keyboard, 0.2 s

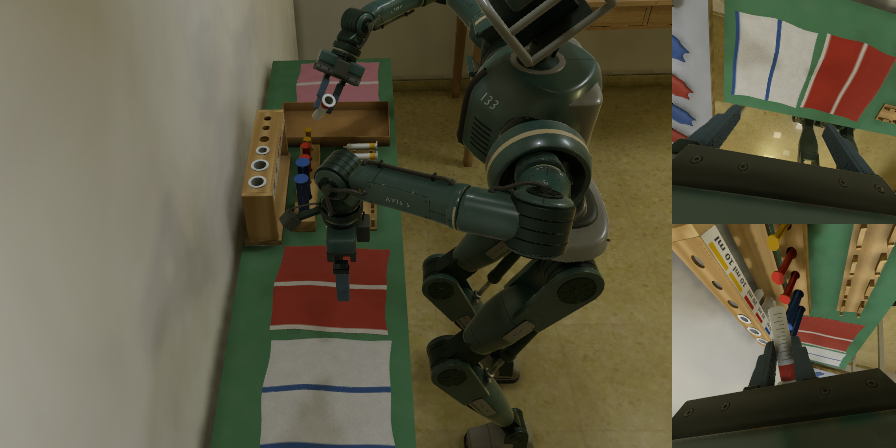R -69 955 1394, -41 74 -54, 89 45 -7, 21. L -23 893 817, 0 100 0, 3 0 100, 110. Base. Camera 1195, -3 69 72, 100 4 0

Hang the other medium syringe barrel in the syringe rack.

R> a13 r6 s1 k5 e5 l2 x5
